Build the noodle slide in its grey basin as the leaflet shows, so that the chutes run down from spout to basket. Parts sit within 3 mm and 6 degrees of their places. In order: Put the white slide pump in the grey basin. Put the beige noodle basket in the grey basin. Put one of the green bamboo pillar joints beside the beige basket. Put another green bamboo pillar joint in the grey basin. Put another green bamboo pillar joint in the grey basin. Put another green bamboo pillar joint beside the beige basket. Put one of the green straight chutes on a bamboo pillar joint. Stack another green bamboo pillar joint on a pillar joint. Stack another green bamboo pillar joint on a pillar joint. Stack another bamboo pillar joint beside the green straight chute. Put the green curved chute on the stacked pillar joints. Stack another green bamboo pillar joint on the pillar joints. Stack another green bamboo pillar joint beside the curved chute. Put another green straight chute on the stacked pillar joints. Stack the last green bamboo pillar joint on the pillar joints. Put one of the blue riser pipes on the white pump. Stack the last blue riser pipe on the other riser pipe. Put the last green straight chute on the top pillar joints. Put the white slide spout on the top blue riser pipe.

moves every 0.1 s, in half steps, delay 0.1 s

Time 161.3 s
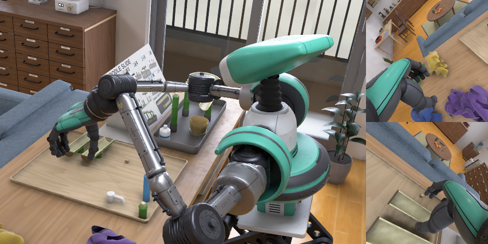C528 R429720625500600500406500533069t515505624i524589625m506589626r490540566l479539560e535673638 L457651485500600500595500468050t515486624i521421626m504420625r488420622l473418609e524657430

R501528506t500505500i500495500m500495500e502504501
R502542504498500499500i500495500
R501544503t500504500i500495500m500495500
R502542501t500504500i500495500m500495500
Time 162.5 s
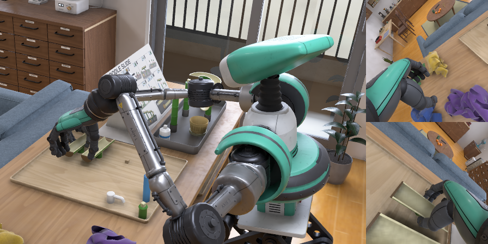C528 R429732625500600499406501533038t515518625i524571625m506571626r490540566l479539560e535678637 L457651485500600500595500468050t515486624i521421626m504420625r488420622l473418609e524657430

R500468500t500499500i500498500
R500436500t501511498i499496499m500494498r500500499l500500499
R502408501t502522495i499491497m500488495r500500497l500500497
R501392498t503530491i498487496m500485494
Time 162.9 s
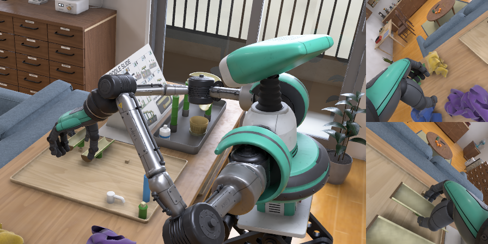C528 R429720626500600499406500533035t515520624i524569625m506570625r490540565l479539559e535673639 L457651485500600500595500468050t515486624i521421626m504420625r488420622l473418609e524657430

R501384498t502528492r500500497e493446503
R500384500i499486497m499485495r500500497l501501498e492442497
R500384500l501501498e491444492
R501384498r500500497l501501498
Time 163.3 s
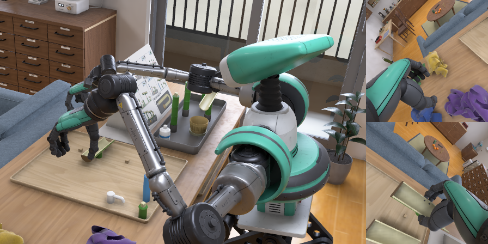C528 R429696626500600500406500533033t516521624i524569625m506569625r490540561l479540556e534662639 L457651485500600500595500468050t515486624i521421626m504420625r488420622l473418609e524657430

R500386500i498486496r500500497l500500498
R502386501
R511390509r500501498l500500498
R526398522
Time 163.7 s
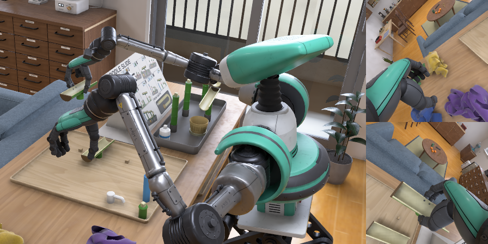C528 R429674626500600500406501533033t515521624i524569625m506569625r491540558l479540554e532653635 L457651485500600500595500468050t515486624i521421626m504420625r488420622l473418609e524657430

R550430545e532472543
R571466566r499501499l500501498
R582496578
R584512579
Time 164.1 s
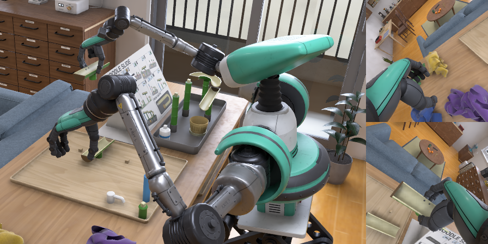C528 R443662638500600500406500533033t515521624i524569625m506569625r490542557l478541551e542649648 L457651485500600500595500468050t515486624i521421626m504420625r488420622l473418609e524657430

R585518578r500501499
R586520576
R586520576e587520560
R585520578
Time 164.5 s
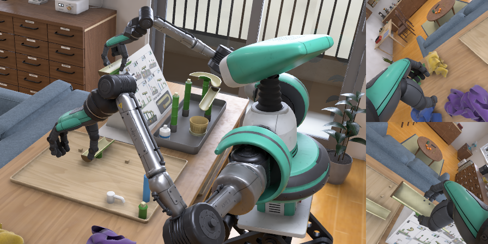C528 R461666655500600500406500533033t515521624i524569625m506569625r490542556l478541551e560655662 L457651485500600500595500468050t515486624i521421626m504420625r488420622l473418609e524657430

R585518578
R584518577
R586518576
R586518576
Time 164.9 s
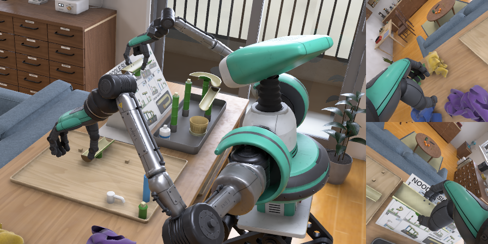C528 R479670671500600500406500533033t515521624i524569625m506569625r490542556l478541551e579659670 L457651485500600500595500468050t515486624i521421626m504420625r488420622l473418609e524658430

R585518578
R584518577500498500500
R585518575
R585516575501500498500
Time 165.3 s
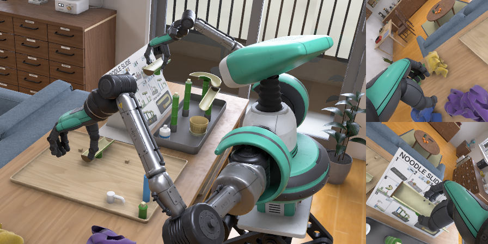C528 R497674687500600499405500532033t515521624i524569625m506569625r490542556l478541551e598660672 L457651485500600500595500468050t515486624i521421626m504420625r488420622l473418609e524658430

R585516575
R584518577
R584518577
R583516574t501527493r500501500
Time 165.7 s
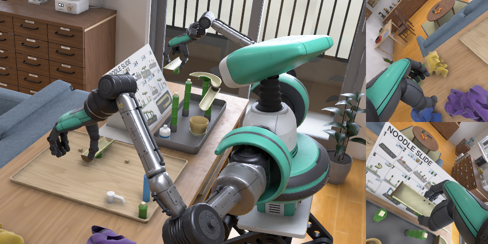C528 R515678703500600500405500532033t515521624i524569625m506569625r490542556l478541551e613659670 L457651485500600500595500468050t515486624i521421626m504420625r488420622l473418609e524658430

R572514562
R556510549
R530506527
R509502508
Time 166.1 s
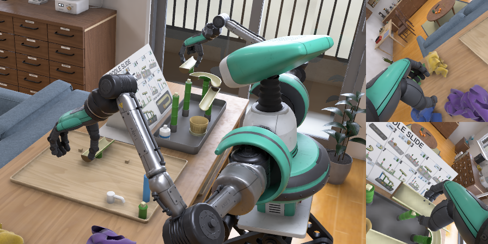C528 R527680714500600499405500532033t515521624i524569625m506569625r490543556l478541551e620657668 L457651485500600500595500468050t515486624i521421626m504420625r488420622l473418609e524658430

hold
R500498500
R500502500
R496522499498498503500
R493542500496498507500
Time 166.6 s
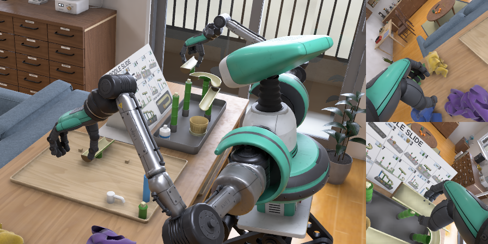C528 R527681714500600499405500532033t515521624i524569625m506569625r490543556l478541551e620657668 L457651485500600500595500468050t515486624i521421626m504420625r488420622l473418609e524658430

R494546501496498507500
R497536501
R498520499
hold
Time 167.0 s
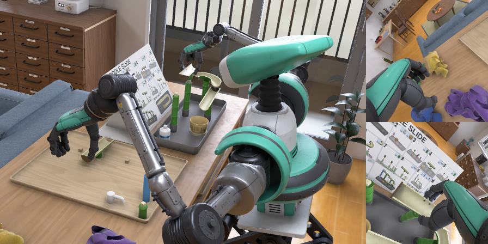C528 R526690714497600497405498531033t515521624i524569625m506569625r490543556l478541551e622657667 L457651485500600500595500468050t515486624i521421626m504420625r488420622l473418609e524658430

hold
hold
R502508501
R502516501
R500512500
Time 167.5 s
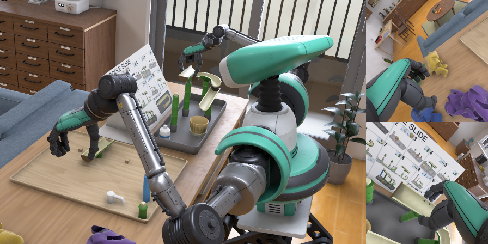C528 R526692714497600497405498531033t515521624i524569625m506569625r490543556l478541551e622657667 L457651485500600500595500468050t515486624i521421626m504420625r488420622l473418609e524658430

hold
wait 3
Rt502521495i499489497m500489496
R500498500t500507499i500496499m500496499
R500496500t500499500i500501500m500501500
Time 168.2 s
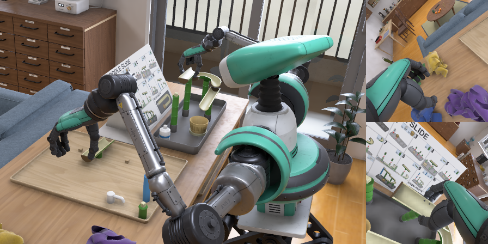C528 R526693714497600497405498531033t515521624i524569625m506569625r490543556l478541551e622657667 L457651485500600500595500468050t515486624i521421626m504420625r488420622l473418609e524658430

Rt500499500i500501500
Rt500499500i500502500m500502500
R500498500t500499500i500502500m500502500
Rt500495500i500507500m500507500r500499501l500499501
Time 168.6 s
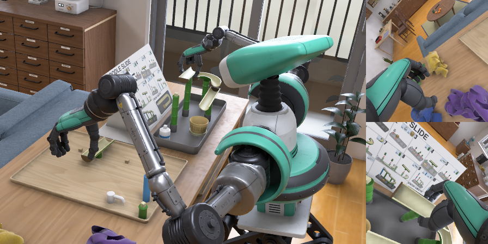C528 R526692714497600497405498531038t514518624i524571625m506572626r490543556l478541551e622657667 L457651485500600500595500468050t515486624i521421626m504420625r488420622l473418609e524658430

R500496500t500490500i500511500m500511500r500500503l501498503
Rt501492500i500510500r500498506l500498505
R500492500t501496500r500499503
R501472498r500497504
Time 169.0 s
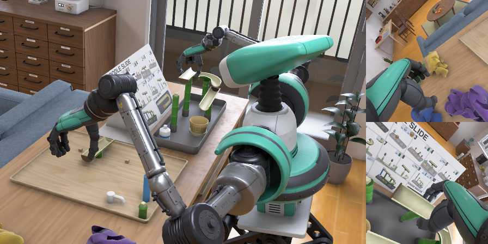C528 R525692714497600497405498531056t515510624i524581625m506581626r490542559l479539554e622657667 L457651485500600500595500468050t515486624i521421626m504420625r488420622l473418609e524658430

R501448496r500498503l500501503
R496432473500498500500
R490434446500496500500r500500502l501500502
R485468418500494500500l501500501e511502498
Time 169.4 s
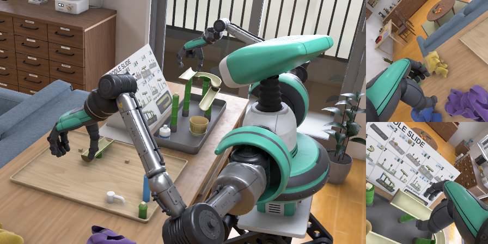C528 R525681710496600497405498530058t515510624i524583625m506583626r490539564l478540558e621657667 L457651485500600500595500468050t515486624i521421626m504420625r488420622l473418609e524658430

R482504400501494498500r500501502l500500501e519504493
R479522390500492500500l500500501
R479528390498492499500
R479526390498492499500
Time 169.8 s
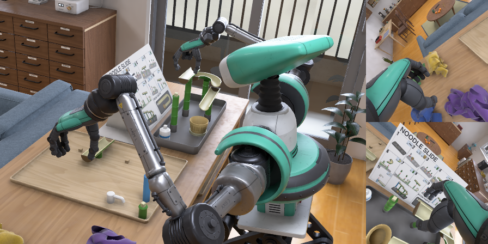C528 R521681689497600498403498526058t515510624i524583625m506583626r490540566l478540559e625657666 L457651485500600500595500468050t515486624i521421626m504420625r488420622l473418609e524658430

R479526390500492500500
R477526389500490500500
R479526390498490499500
R479524390498492499500
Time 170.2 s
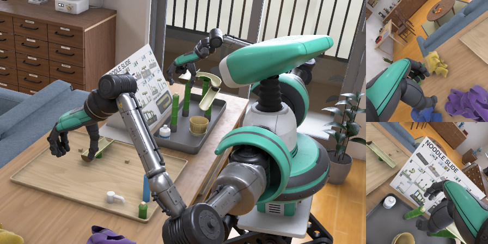C528 R517687665498600498402498519058t515510624i524583625m506583626r490540566l479540559e624657666 L457651485500600500595500468050t515486624i521421626m504420625r488420622l473418609e524658430

R479526390500492500500
R478526387500492500500
R478526387500492500500
R479526390500492500500
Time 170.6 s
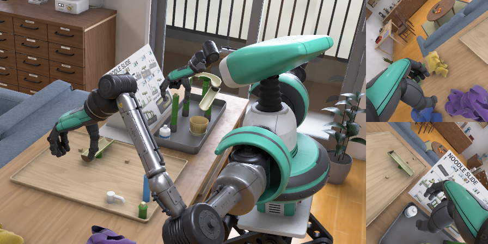C528 R513692645498600498401499515058t515510624i524583625m506583626r490540566l479540559e618658669 L457651485500600500595500468050t515486624i521421626m504420625r488420622l473418609e524658430

R479526390500492500500
R479526390500492500500e409520512
R480526389500492500500
R478524387500492500500
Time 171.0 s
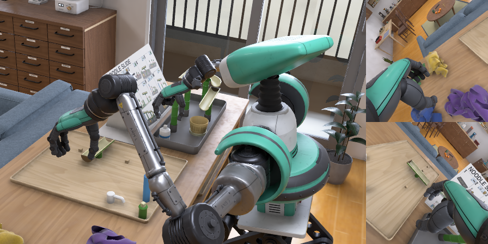C528 R508698618499600499400499508058t515510624i524583625m506583626r490540566l479540559e595664672 L457651485500600500595500468050t515486624i521421626m504420625r488420622l473418609e524657430

R478526387498492499500
R480526389500492500500
R480526389500492500500e382522461
R480524389500492500500e384518450
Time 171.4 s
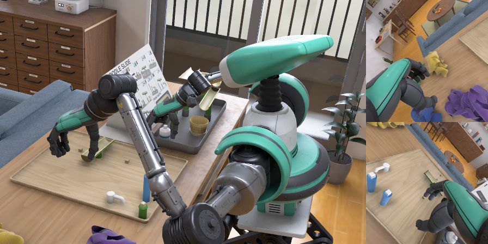C528 R504703598499600499400499503058t515510624i524583625m506583626r490540566l479540559e575669669 L457651485500600500595500468050t515486624i521421626m504420625r488420622l473418609e524657430

R480524389500492500500e391520440
R482526390500492500500e398522430
R480526389500492500500e408518422
R480526389500490500500e416518416
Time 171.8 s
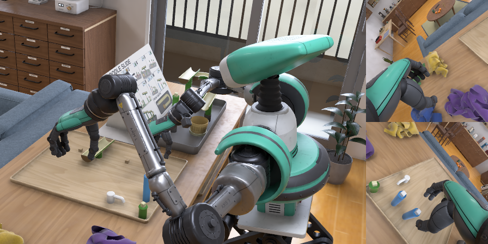C528 R499709571500600500400500497058t515510624i524583625m506583626r490540566l479540559e546674652 L457651485500600500595500468050t515486624i521421626m504420625r488420622l473418609e524658430

R482524390500490500500e427514411
R482526390500492500500e436514408
R483528395499494502500e449514411
R488542427499496502500
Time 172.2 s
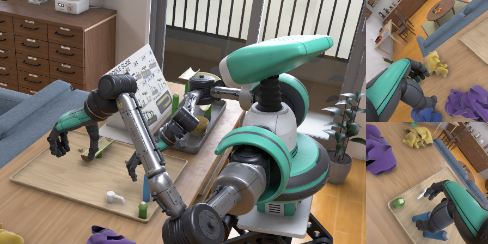C528 R495715547501600501400501490058t515510624i524583625m506583626r490540566l479540559e532677632 L457651485500600500595500468050t515486624i521421626m504420625r488420622l473418609e524657430

R494550465499496502500
R498534489
hold
hold
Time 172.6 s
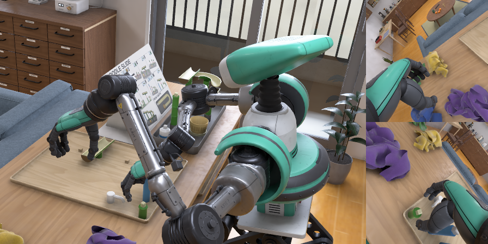C528 R493723540500600500401500488058t515510624i524583625m506583626r490540566l479540559e531680628 L457651485500600500595500468050t515486624i521421626m504420625r488420622l473418609e524658430

R500500500500500500500
R502502501t500503500i500497500m500497500
R506512502t500506500i500495500m500495500
R509524504m500494500
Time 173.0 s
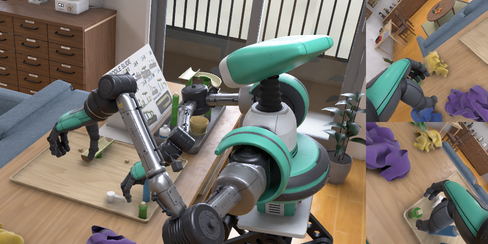C528 R494723540500600500401500488056t515511624i524582625m506582626r490540566l479540559e531681628 L457651485500600500595500468050t515486624i521421626m504420625r488420622l473418609e524658430

R508538503t500505500i500495500m500494499
R506544502t500504500i500495500m500494499
R503542502t500504500i500495500m500494500
R502532501t499504500i500495500e504508501
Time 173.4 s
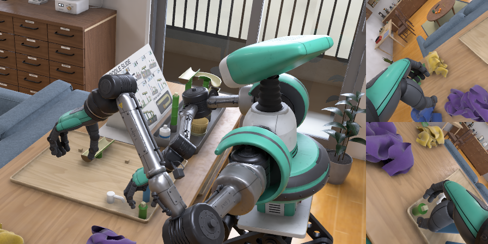C528 R495731540500600500401500488042t516517624i524575625m506574625r490540566l479540559e533685629 L457651485500600500595500468050t515486624i521421626m504420625r488420622l473418609e524658430

R500518500t499504500i500495500m500495500
Rt500504500i500495500m500495500
Rt500504500i500495500m500495500
Rt500504500i500494500m500495500
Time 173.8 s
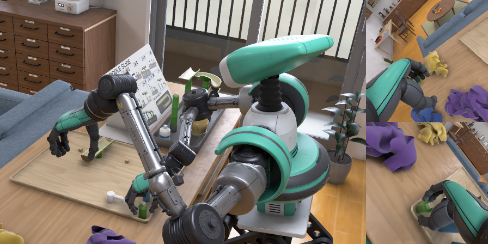C528 R495735540500600500401500488032t515522624i524569626m506568625r490540566l479540559e533685629 L457651485500600500595500468050t515486624i521421626m504420625r488420622l473418609e524657430

Rt500504500i500494500m500495500
Rt500505500i500494500m500495500
Rt500505500i500494500m500495500
Rt500502500i499498500m500499500
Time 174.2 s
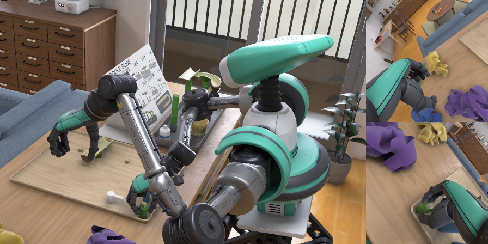C528 R495735540500600500401500488023t515525625i524563626m506563626r490540566l479540559e533685629 L457651485500600500595500468050t515486624i521421626m504420625r488420622l473418609e524657430

Rt501508498i499496498m500497498r500500499l500500499
R500490500t501515496i498494498m500494497r500500497l500500497
R500462500t502519494i499491497m500492496l501500497
R500432500t501517495r500500497
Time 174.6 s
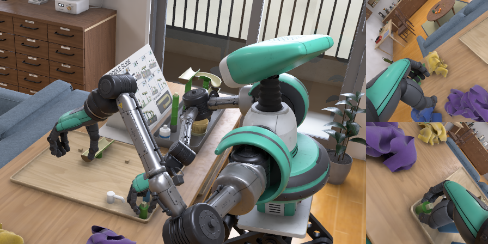C528 R495733541500600500401500489020t515527624i524562626m506562625r490540564l478540557e533684629 L457651485500600500595500468050t515486624i521421626m504420625r488420622l473418609e524657430

R502408501t501518495i498489496m499491496r500500497l501501498e488460499
R503398509i498489497l500500498e490452508
R505400529500498500500i498490497m499491497r500500497l500500498e501454524
R507414555501496498500r500500497l500500498
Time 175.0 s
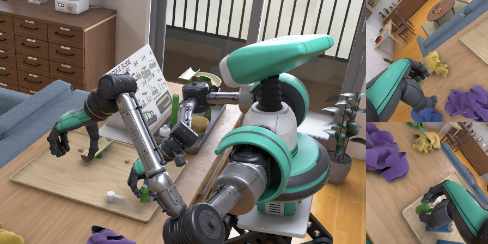C528 R496714542499600500401499488019t515527624i524562626m506561625r491540561l479540555e531675631 L457651485500600500595500468050t515486624i521421626m504420625r488420622l473418609e524657430

R511438581501494498500
R514462598500494500500r499501498l500501498
R516476606500494500500
R515482608500492500500
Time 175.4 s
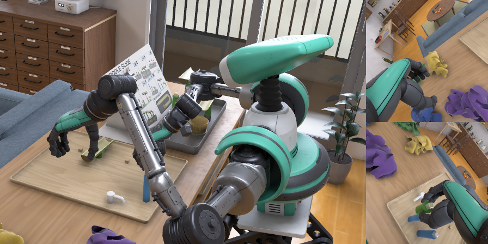C528 R498702559499600500401499484019t515527624i524562626m506561625r490541558l479541552e543672648 L457651485500600500595500468050t515486624i521421626m504420625r488420622l473418609e524657430

R514484610501492498500r500501498l500501499e597488586
R514484610501492498500
R515482608500492500500
R515484608500492500500r500502499
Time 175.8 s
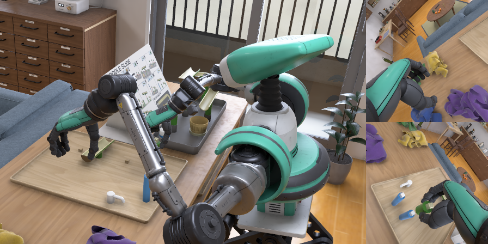C528 R501698583500600500402500478019t515527624i524562626m506561625r490542556l478542551e565670665 L457651485500600500595500468050t515486624i521421626m504420625r488420622l473418609e524657430

R515484608501492498500
R515484608501494498500
R515484608503494499500
R516484606503492499500
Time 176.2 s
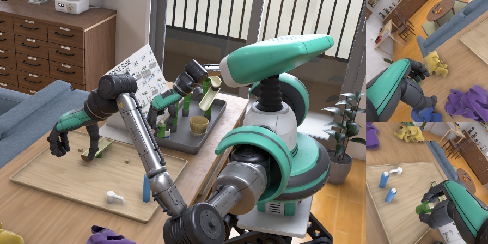C528 R504695605500600500404500473019t515527624i524562626m506561625r490543556l478542551e589666672 L457651485500600500595500468050t515486624i521421626m504420625r488420622l473418609e524657430

R515484608500492500500
R515484608500492500500
R515484608501492498500
R515484608501494498500
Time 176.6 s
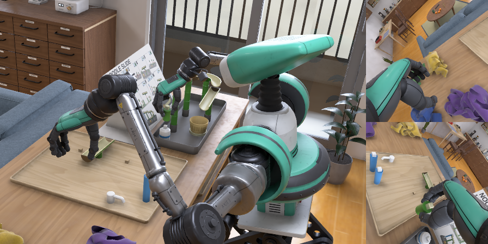C528 R507692625500600500405499468019t515527624i524562626m506561625r490543556l478542551e604662672 L457651485500600500595500468050t515486624i521421626m504420625r488420622l473418609e524657430

R515484608501494498500
R516484606501492498500
R516484606500492500500
R516484606500492500500
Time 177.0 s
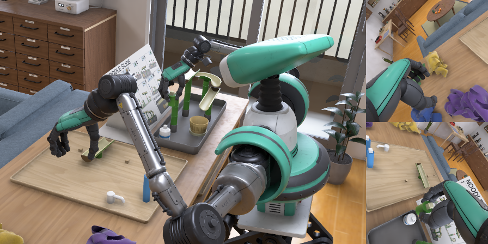C528 R510689648500600500407500463019t515527624i524562626m506561625r490543556l478542551e613659670 L457651485500600500595500468050t515486624i521421626m504420625r488420622l473418609e524657430

R516484606501492498500
R515484601503492499500
R513488583
R509492559501496498500
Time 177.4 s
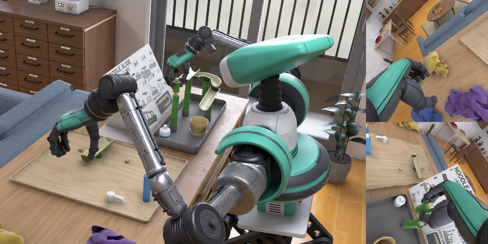C528 R514685673500600500410500457019t515527624i524562626m506561625r490543556l478542551e613659670 L457651485500600500595500468050t515486624i521421626m504420625r488420622l473418609e524657430

R505496529
hold
hold
R499498497
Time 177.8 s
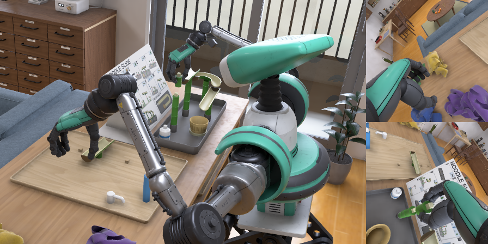C528 R515684679501600500410500456019t515527624i524562626m506561625r490543556l478542551e612659670 L457651485500600500595500468050t515486624i521421626m504420625r488420622l473418609e524657430

R499506497
R495524497502498501500
R495538497503496499500
R497538498
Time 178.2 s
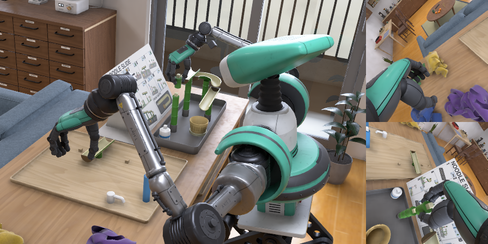C528 R514688678500600501411501455019t515527624i524562626m506561625r490543556l478542551e612659670 L457651485500600500595500468050t515486624i521421626m504420625r488420622l473418609e524657430

R498534499500498500500
R501530498
R503530499
hold
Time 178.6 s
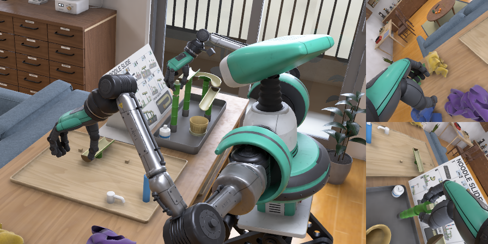C528 R514695678501600501411501454019t515527624i524562626m505561625r490543556l478542551e613659670 L457651485500600500595500468050t515486624i521421626m504420625r488420622l473418609e524657430

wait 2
Rt500510498i499494498m500495498
R500502500t500502500i500499500m500499500
R500500500t500499500i500501500m500501500
Rt500499500i500502500m500502500
Rt500499500i500502500m500502500
